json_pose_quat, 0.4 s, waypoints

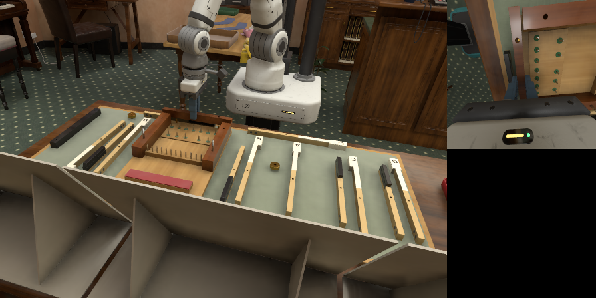R 386 -168 68, 0 0 -100, 100 1 0, 15. Base. Camera 1230 125 529, -81 -19 -55, -25 97 4
{"arm": {"position": [0.386, -0.168, 0.068], "rotation": [0.000, -0.705, -0.710, 0.000], "gripper": 0.015}, "base": [0.000, 0.000, 0.000]}

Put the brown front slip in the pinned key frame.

{"arm": {"position": [0.386, -0.167, 0.067], "rotation": [-0.001, -0.704, -0.710, 0.000], "gripper": 0.000}}
